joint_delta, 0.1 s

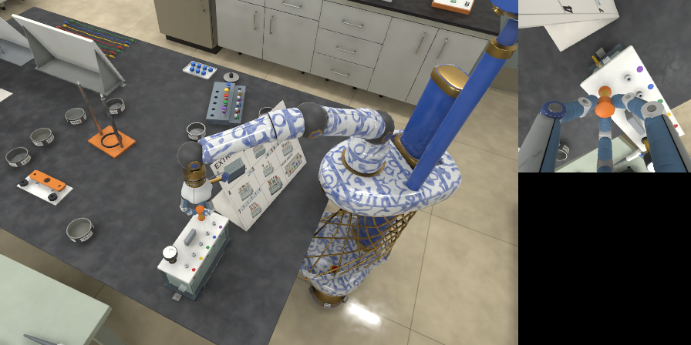R joints -15 57 -19 48 16 76 -70, 680 76 1002, 1 0 -100, 33 94 0, 21, tips 0 -18 146, 17 9 146, -15 10 146. Torso joints 576. Base. Camera 703 685 1924, -21 -59 -78, -96 29 4

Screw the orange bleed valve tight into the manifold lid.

R483507455496537509780486t500516492i480489488m519488488 B500500500
